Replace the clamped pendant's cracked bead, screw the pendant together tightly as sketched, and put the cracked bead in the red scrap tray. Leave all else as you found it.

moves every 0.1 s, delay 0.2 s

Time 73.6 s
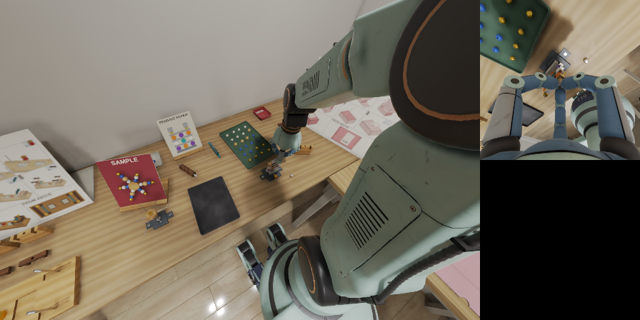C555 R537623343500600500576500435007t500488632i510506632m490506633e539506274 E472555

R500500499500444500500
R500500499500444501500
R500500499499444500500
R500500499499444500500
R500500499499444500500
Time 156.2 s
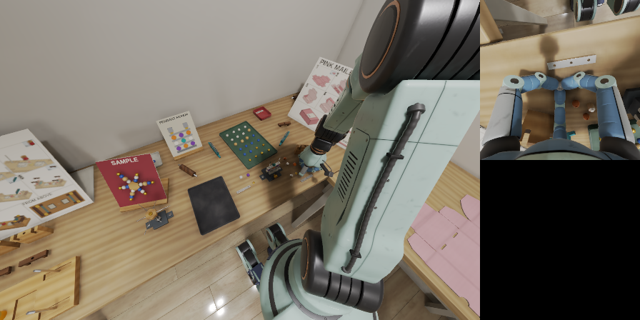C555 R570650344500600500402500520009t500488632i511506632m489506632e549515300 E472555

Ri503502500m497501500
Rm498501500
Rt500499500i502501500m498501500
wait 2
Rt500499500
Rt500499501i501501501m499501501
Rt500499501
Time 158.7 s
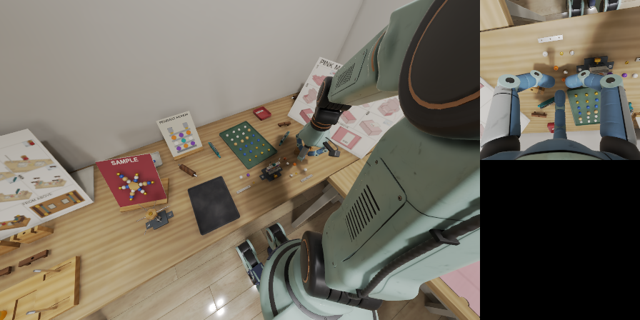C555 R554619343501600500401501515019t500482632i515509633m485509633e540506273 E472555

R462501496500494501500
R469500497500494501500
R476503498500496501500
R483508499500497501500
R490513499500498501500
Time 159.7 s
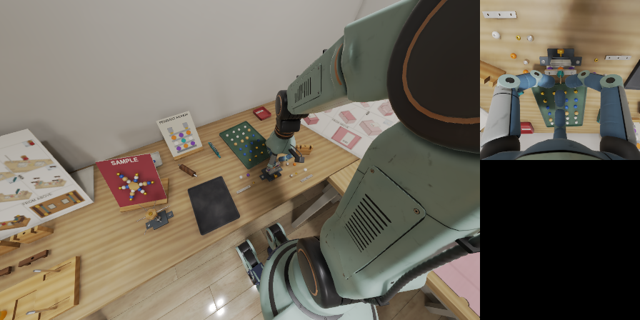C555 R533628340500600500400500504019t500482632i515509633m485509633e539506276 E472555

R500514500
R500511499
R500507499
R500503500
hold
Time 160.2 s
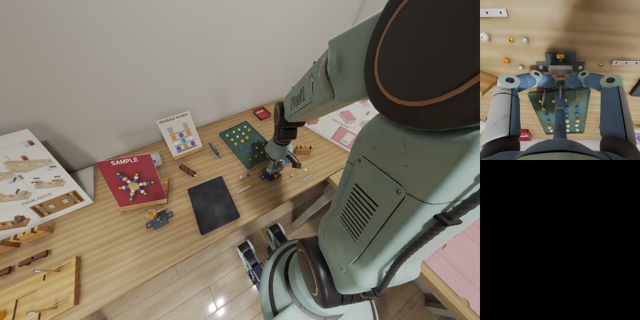C555 R533634340500600500400500504019t500482632i515509633m485509633e538508281 E472555

Rt500505500i496498500m504497500
hold
Rt500505500i496497500m504497500
Rt500504500i496497500m505498500
Rt500499500i500499500m501500500
Rt500504497i493496495m507496495
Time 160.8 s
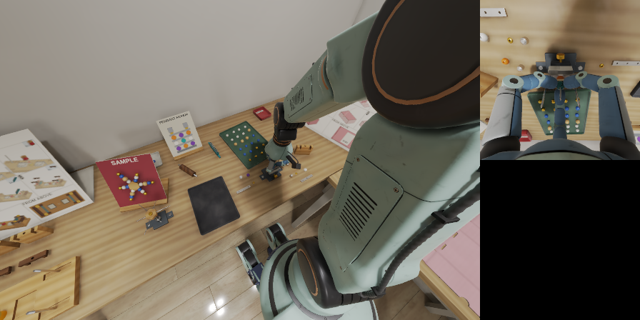C555 R533634340500600500400500504011t500487633i512507633m488506633e538508281 E472555

Rt500509493i487493489m512493489
Rt500513491i483491485m517490485
Rt500511492i484491487m516491487
Rm515491487
hold
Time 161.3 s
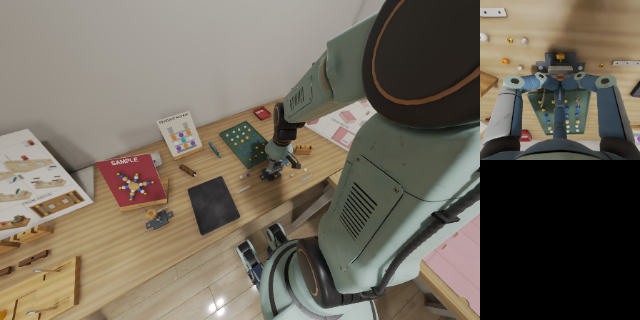C555 R533634340500600500400500504007t500489631i510506631m490505631e538508281 E472555

hold
R500495500
R500490500
R500487500
R500487500
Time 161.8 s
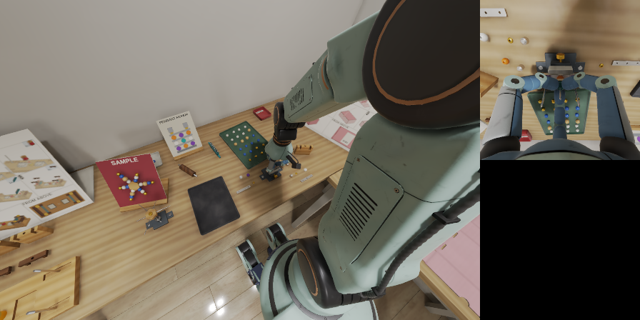C555 R533633340500600500400500504007t500489631i510506631m490505631e538507279 E472555

R500487500
R500486500
R500486500
R500486500
R500486500
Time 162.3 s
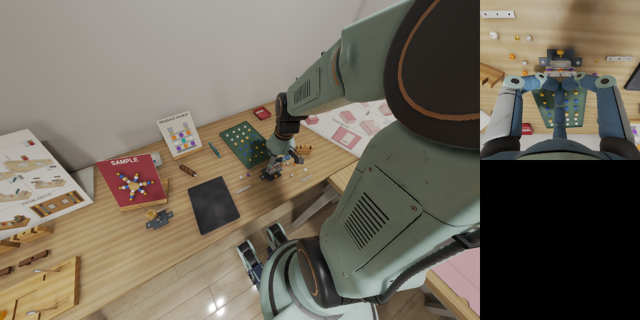C555 R533625340500600500400500504007t500489631i510506631m490505631e539506274 E472555

R500487501
R500488508500503500500
R500490517500507501500
R500495527500511501500
R500499535500513501500
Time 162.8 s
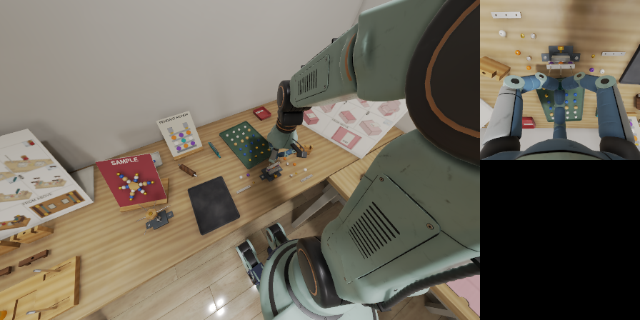C555 R533618343500600500400500507007t500489631i510506631m490505631e539506272 E472555

R500502543501514501500
R500505550502515502500
R500507553502514502500
R500508554502514501500
R500509553502514501500
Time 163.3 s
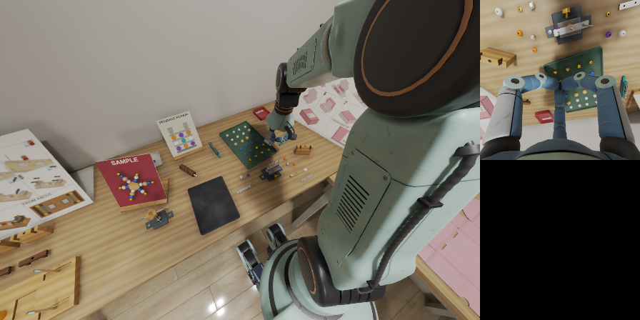C555 R532619365497600501405497531007t500489631i510506631m490505631e538512292 E472555

R500510554502514501500
R500510554502514501500
R500511554502515501500
R500511554503515501500
R499512553503514501500
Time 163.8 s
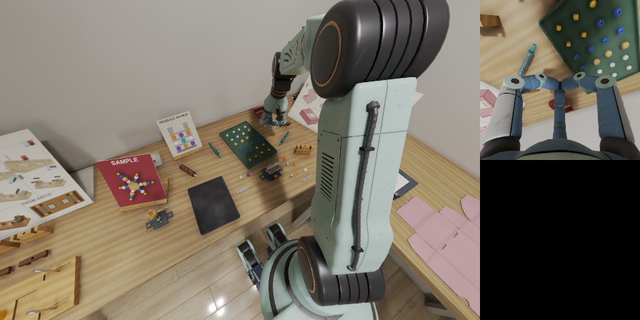C555 R532624394496600504417495555007t500489631i510506631m490505631e538526315 E472555

R499513552503514501500
R500514551503514501500
R500514547503514501500
R500514541503514501500
R500513533503514501500
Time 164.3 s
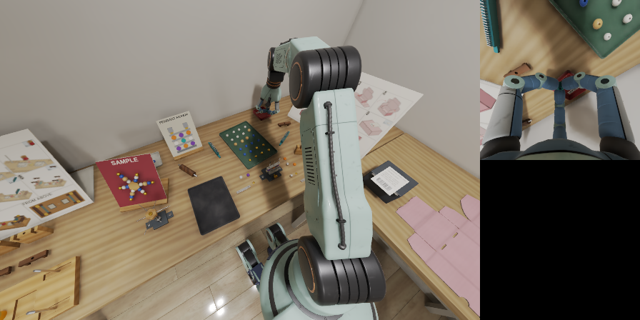C555 R532631421496600508434492575007t500489631i510506631m490505631e539548334 E472555

R500512525503514500500
R500510516502509500500
R499508508
R500505503
hold
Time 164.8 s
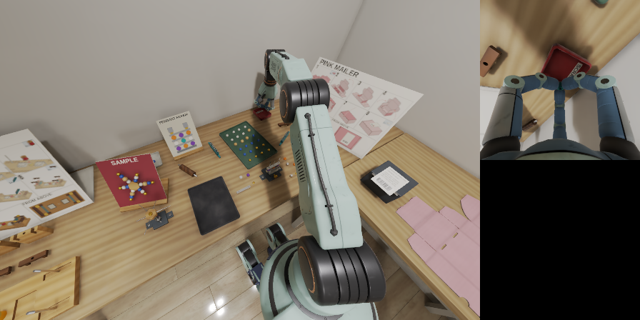C555 R532637435497599511451489587007t500489631i510506631m490505631e539564342 E472555

hold
hold
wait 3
R499502501
R497503502
R497505503
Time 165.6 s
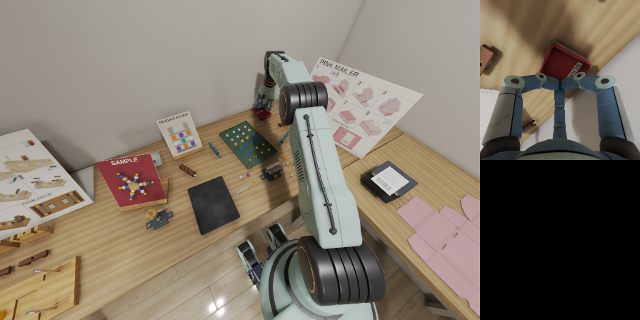C555 R532638436497599512451488586007t500489631i510506631m490505631e539565342 E472555

R497505503
R497505502
R497505502
R498508501
R499511500
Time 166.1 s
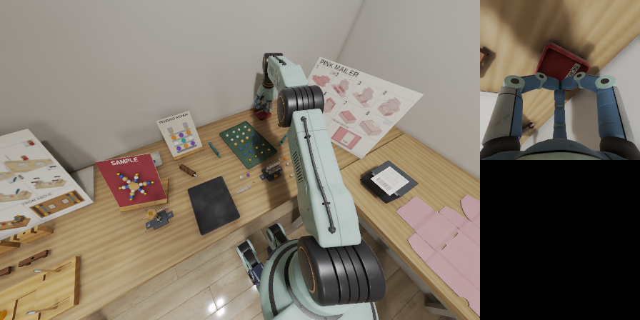C555 R531640437497599512451488586007t500489631i510506631m490505631e539568343 E472555

R499511500
R500509501
R500505500
R500502500
hold
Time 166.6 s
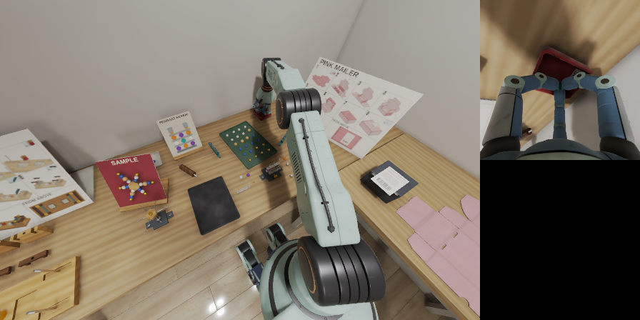C555 R530645437497599512451488586007t500489631i510506631m490505631e538570344 E472555

hold
Rt500505496i492495494m508496494
Rt500500499i499500500m501500500
Rt500498500i502501500m498501500
Rt500497500m498501500
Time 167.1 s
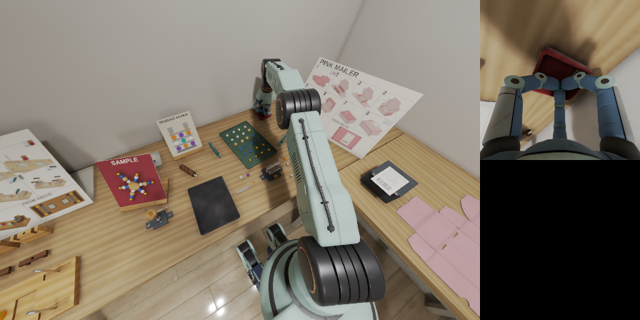C555 R530645437497599512451488586007t500489631i510506632m490505632e538570344 E472555

Rt500498500
Rt500498501i502501501m498501501
Rm498501501
Rt500498501m499501501
Rm499501500
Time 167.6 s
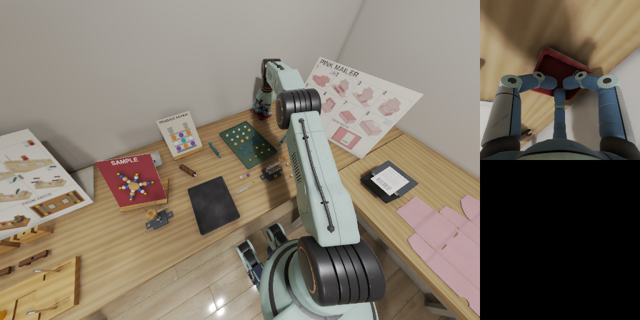C555 R530645437497599512451488586013t500486632i512507632m487507632e538570344 E472555

hold
hold
hold
R500495500
R500490500
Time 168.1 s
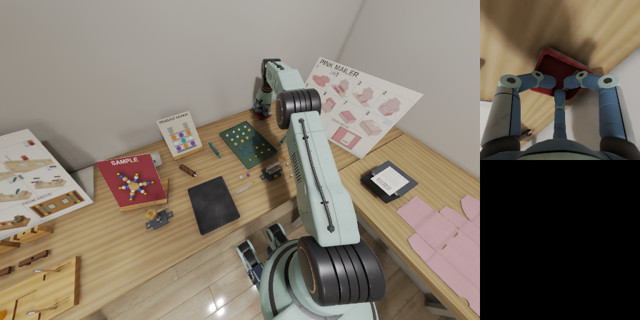C555 R530645437497599512451488586015t500484632i513508632m486508632e538570344 E472555

R500487500
R499486499
R494484496500502500500
R488483492500504500500
R480482487499506501500
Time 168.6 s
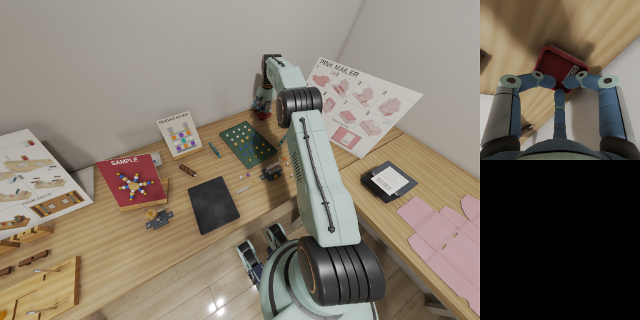C555 R530640437497599512451488587015t500484632i513508632m486508632e538567343 E472555

R473480483499508501500t500498500i503501500m498501500
R466479478500509501500
R461479475500508501500i502501500
R458478473499508501500
R458479474499509501500
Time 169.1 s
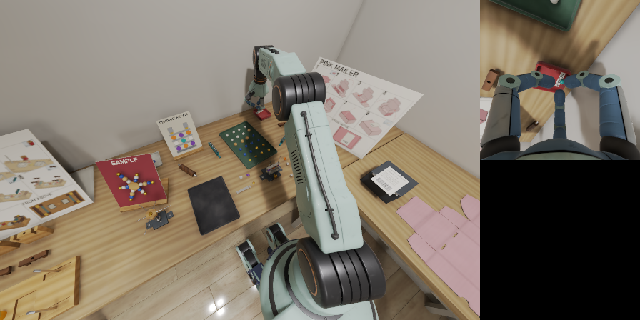C555 R518630429498599512462488592018t500483632i515508632m485508632e532555337 E472555

R459480474499509501500
R459479473499508501500
R458479473499508501500
R458480473499508501500
R457480473500509501500
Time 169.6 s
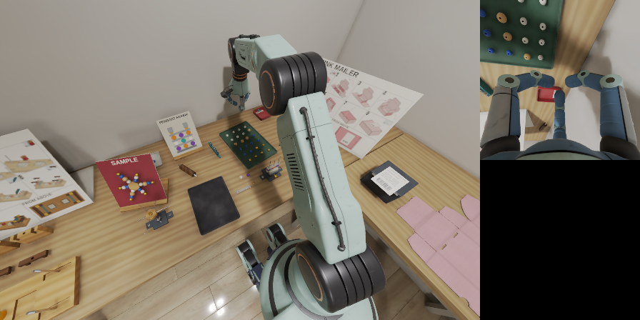C555 R493618413498599511479489597019t500482632i515509632m484509632e521540324 E472555

R459481474500509501500
R458481474499508501500
R458481474499508501500
R457481473500509501500
R457481472500509502500
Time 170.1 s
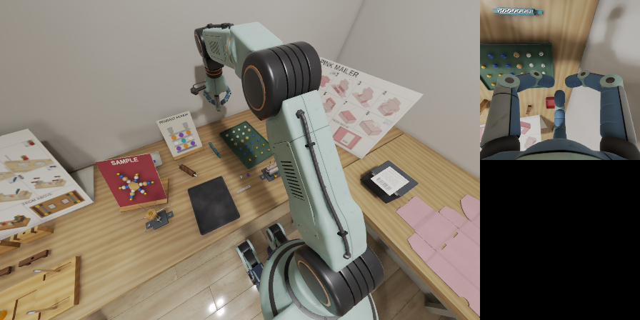C555 R470607399498599511495489599019t500482632i515509632m484509632e513535316 E472555

R458483474500508502500
R457486474499508501500
R456493472499508501500
R455499471500508501500
R455501471500509501500
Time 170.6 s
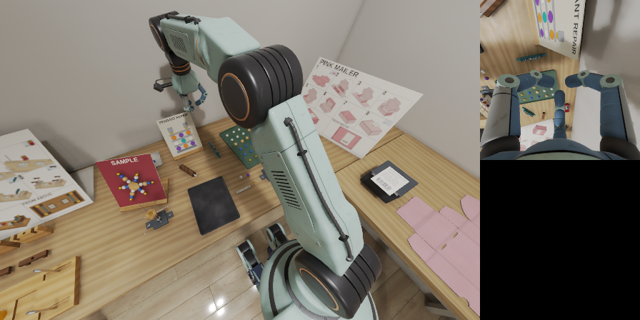C555 R447598384498599511511490599020t500482632i515509632m484509632e503536310 E472555

R454502471500509501500
R455503472500508502500
R455506472500508502500
R458514474500509501500
R462522476500509501500
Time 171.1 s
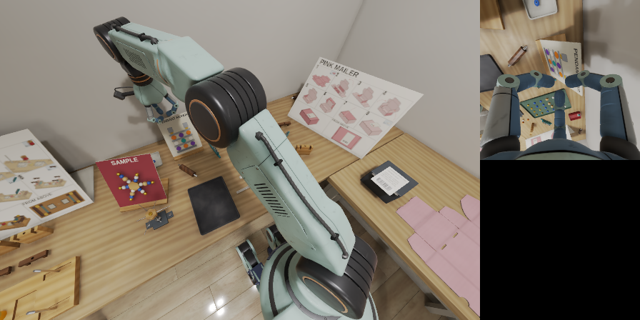C555 R423599368498599511527490596020t500482632i515509632m484509632e489544306 E472555

R468526480500508502500
R473526483500508502500
R479523487500508501500
R484519490501507501500
R490514494501504501500
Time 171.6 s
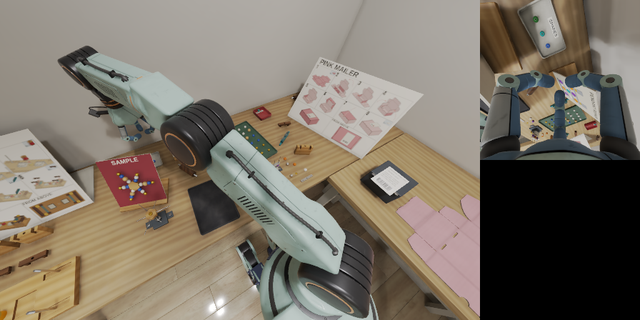C555 R405611356499599511543490590020t500482632i515509632m484509632e478556303 E472555

R496509497
R499505499
hold
hold
R500500501
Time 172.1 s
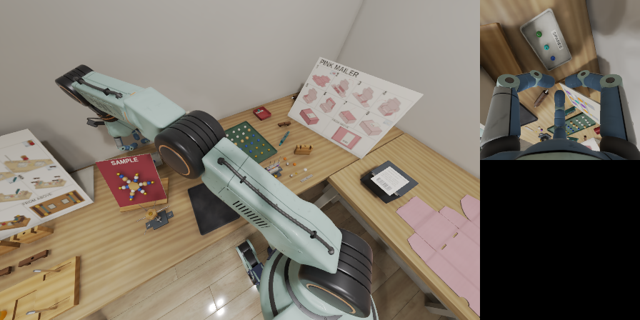C555 R401617354498599512547490588020t500482632i515509632m484509632e477558302 E472555

hold
hold
hold
R498505498498502501500
R496511497497503502500
R494520495496502502500
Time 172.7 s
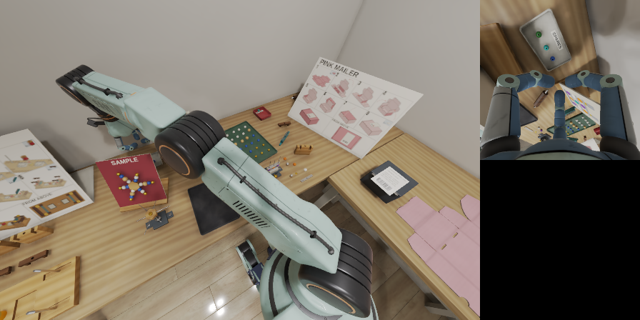C555 R401617354498599511548491587020t500482632i515509632m484509632e477558302 E472555

R492526493496502502500
R490530492497503502500
R489533492497503502500
R491531494
R494528496498501501500
